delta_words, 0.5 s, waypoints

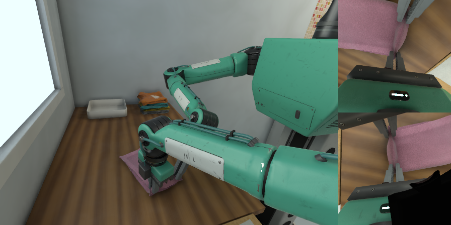R 61 419 418, -32 93 -19, -63 -6 77, 8. L -14 419 361, 0 100 7, 65 6 -76, 8. Base. Camera 1227, 3 41 91, 100 -8 0

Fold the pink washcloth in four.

R left 18 up 37 away 22 cw 1 close 2 L left 17 up 36 away 22 cw 1 close 3 B500500501
